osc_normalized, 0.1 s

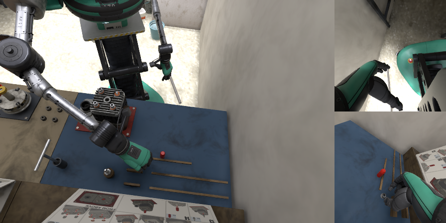R 629 -25 824, 0 0 -100, 64 77 0, 10, tips 15 29 124, 15 65 125, 7 43 74, -10 40 66, -21 39 59. L 73 212 636, -59 -27 -76, -63 -43 65, 96, tips 15 12 123, 21 -106 124, 4 -106 125, -13 -107 122, -28 -104 102. Base. Camera 811 -29 1522, -44 20 -87, 31 95 6

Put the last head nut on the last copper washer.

[-0.003, 0.003, -0.044, 0.000, 0.000, 0.000, 0.78, 0.000, 0.000, 0.000, 0.000, 0.000, 0.000, 0.000, 0.000, 0.000, 0.000, 0.000, 0.000, 0.000, 0.000, 0.000, 0.000, 0.000, 0.000, 0.000, 0.000, 0.000, -1.00, 0.000, 0.000, 0.000, 0.000, 0.000, 0.000, 0.000, 0.000, 0.000, 0.000, 0.000, 0.000, 0.000, 0.000, 0.000, 0.000, 0.000, 0.000]
